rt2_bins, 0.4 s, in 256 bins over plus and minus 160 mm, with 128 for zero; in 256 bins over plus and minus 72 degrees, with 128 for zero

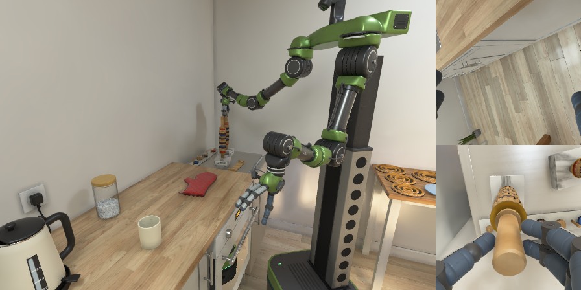R 380 -818 1211, 1 1 -100, 56 83 1, 24, tips 0 -21 145, 12 21 146, -12 19 146. L 583 464 1096, 61 29 -74, -66 -32 -68, 126, tips 0 75 145, 12 -74 147, -12 -74 147. Base. Camera 816 1083 1513, -18 -94 -28, -98 19 -1

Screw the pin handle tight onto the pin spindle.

0 129 128 125 128 128 184 246 128 133 126 128 124 127 128 124 127 128 128 128 128 128 128 0 128 128 128 128 128 128 128 128 128 128 128 128
